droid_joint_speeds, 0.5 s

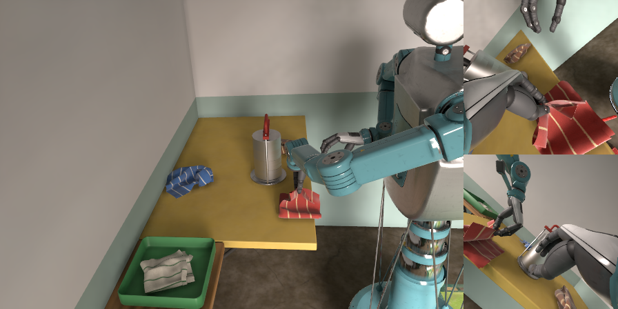R joints 2 70 -74 135 105 68 -68, 308 -232 121, 66 10 -75, 74 11 67, 30, tips 15 24 124, 21 68 125, 4 69 125. L joints 72 6 -96 77 -103 47 164, 422 -91 66, -1 11 -99, -7 99 11, 0, tips 14 -35 124, 19 -47 124, 5 -46 125. Torso joints 347. Base. Camera 449 1076 865, 15 -86 -48, -99 -13 -8

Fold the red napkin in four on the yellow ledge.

[0.00, 0.01, 0.00, 0.01, 0.00, 0.00, -0.01, 0.69, 0.000, 0.000, 0.000, 0.000, 0.000, 0.000, 0.000, 0.000, 0.000, -0.09, -0.42, 0.02, -0.57, -0.06, 0.27, -0.10, 1.00, 0.000, 0.000, 0.000, 0.000, 0.000, 0.000, 0.000, 0.000, 0.000, -0.003, 0.000, 0.000, 0.000]
